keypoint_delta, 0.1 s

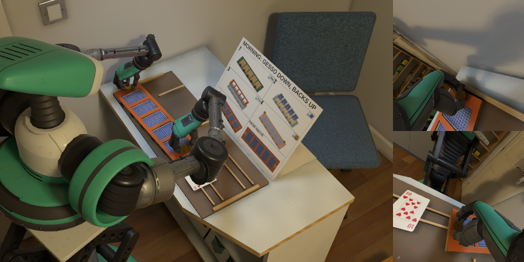R -26 1276 1067, 1 100 0, -95 1 -32, 19, tips 14 31 124, 24 65 125, 5 65 125, -10 40 63, -21 39 57. L -248 1274 1373, 0 100 1, 100 0 -5, 19, tips 15 -31 123, 23 -65 125, 6 -66 125, -10 -40 64, -21 -39 58. Base. Camera 2099, 1 74 67, 100 -1 0

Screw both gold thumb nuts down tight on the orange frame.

R499503499485501495515501505t505534484i498485494m500482493r500500497l501500498 L499503500485501501516501500t504469486i498515495m500516493r500500497l501499497 B500500500
